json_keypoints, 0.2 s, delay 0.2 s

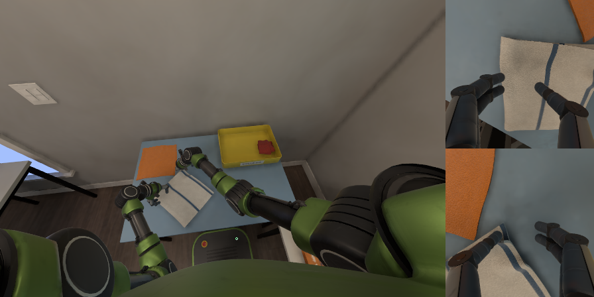R 578 162 827, 33 3 -94, 29 -95 8, 54, tips 0 -38 146, 12 33 147, -12 33 146. L 392 298 848, 4 -6 -100, 67 -74 7, 49, tips 0 34 146, 12 -33 147, -12 -33 146. Base. Head -8 56. Camera 104 -8 1698, 55 -8 -83, -14 -99 0
{"right": {"points": [538.3, 158.5, 940.4, 567.0, 196.7, 824.3, 588.4, 126.5, 829.8], "thumb": [0.0, -38.1, 145.6], "index": [11.5, 32.6, 146.6], "middle": [-11.5, 32.6, 146.5]}, "left": {"points": [387.0, 305.1, 968.1, 414.6, 272.6, 850.7, 368.4, 323.9, 846.0], "thumb": [0.0, 33.7, 145.6], "index": [11.5, -32.6, 146.6], "middle": [-11.5, -32.7, 146.3]}, "base": [0.0, 0.0, 0.000], "head": [-0.138, 0.978]}

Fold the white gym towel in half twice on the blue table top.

{"right": {"points": [525.1, 124.3, 969.3, 546.6, 155.4, 850.1, 529.2, 86.7, 850.1], "thumb": [0.0, -34.5, 145.5], "index": [11.5, 33.0, 146.6], "middle": [-11.5, 32.9, 146.5]}, "left": {"points": [376.5, 283.1, 976.7, 395.5, 256.2, 856.1, 346.9, 306.4, 857.5], "thumb": [0.0, 34.0, 145.6], "index": [11.5, -33.0, 146.7], "middle": [-11.5, -33.1, 146.3]}, "base": [0.0, -0.1, 0.000]}
